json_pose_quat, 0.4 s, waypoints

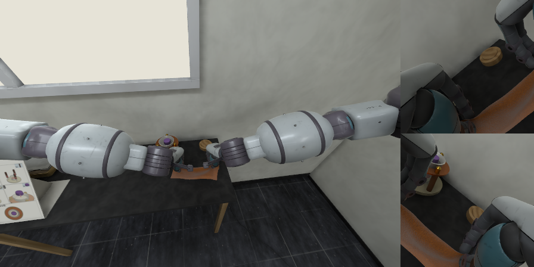R 544 -104 132, 0 0 -100, 98 18 0, 0, tips 22 52 151, 29 72 154, 6 69 153. L 537 64 133, 2 0 -100, -99 14 -2, 0, tips 23 -50 152, 29 -71 154, 6 -68 153. Base. Head -5 42. Camera 159 -8 694, 74 -6 -67, -9 -100 0
{"right": {"position": [0.544, -0.104, 0.132], "rotation": [0.002, 0.639, 0.769, -0.001], "gripper": 0.000, "thumb": [0.022, 0.052, 0.151], "index": [0.029, 0.072, 0.154], "middle": [0.006, 0.069, 0.153]}, "left": {"position": [0.537, 0.064, 0.133], "rotation": [0.007, -0.656, 0.754, -0.004], "gripper": 0.000, "thumb": [0.023, -0.050, 0.152], "index": [0.029, -0.071, 0.154], "middle": [0.006, -0.068, 0.153]}, "base": [0.000, 0.000, 0.000], "head": [-0.087, 0.733]}

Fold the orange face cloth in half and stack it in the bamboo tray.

{"right": {"position": [0.545, -0.104, 0.163], "rotation": [0.002, 0.639, 0.769, -0.002], "thumb": [0.024, 0.069, 0.144], "index": [0.029, 0.056, 0.148], "middle": [0.006, 0.066, 0.151]}, "left": {"position": [0.538, 0.064, 0.163], "rotation": [0.003, -0.656, 0.754, 0.000], "thumb": [0.024, -0.070, 0.144], "index": [0.029, -0.056, 0.149], "middle": [0.006, -0.064, 0.151]}}
